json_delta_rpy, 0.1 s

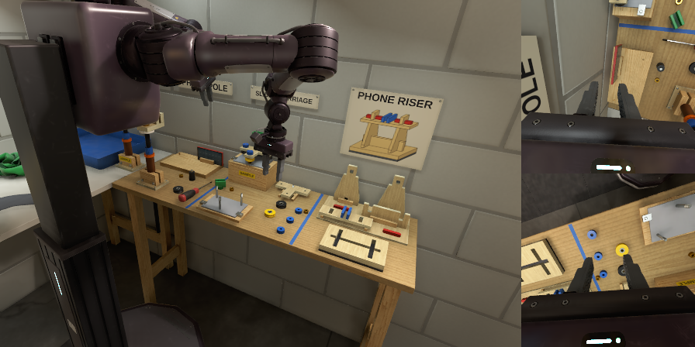R 401 -302 212, 0 0 -100, 3 100 0, 43. L 569 156 344, 33 6 -94, -92 -18 -34, 28. Base. Camera -354 -782 649, 74 51 -44, 59 -80 5

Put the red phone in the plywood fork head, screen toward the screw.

{"left": {"position": {"x": 3.5, "y": 3.9, "z": -16.6}}}
